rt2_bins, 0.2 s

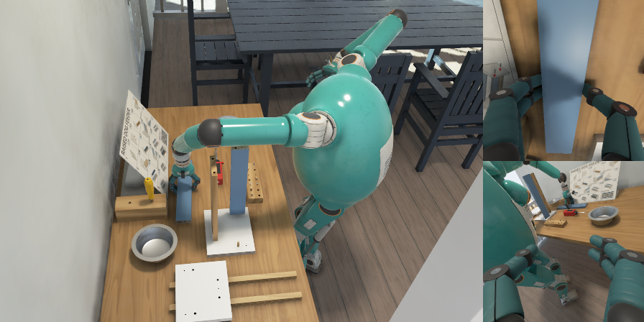R 203 -346 232, 25 92 -30, 90 -33 -28, 79, tips 0 -49 145, 12 48 147, -12 48 147. L 476 361 17, 0 0 -100, -83 -56 0, 53, tips 0 34 145, 12 -36 146, -12 -36 146. Base. Camera -264 1294 1283, 33 -65 -68, -87 -49 4

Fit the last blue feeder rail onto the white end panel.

0 128 128 128 128 128 128 93 128 128 128 128 128 128 128 128 128 128 128 128 128 128 128 177 128 127 127 128 129 127 128 129 127 128 128 128
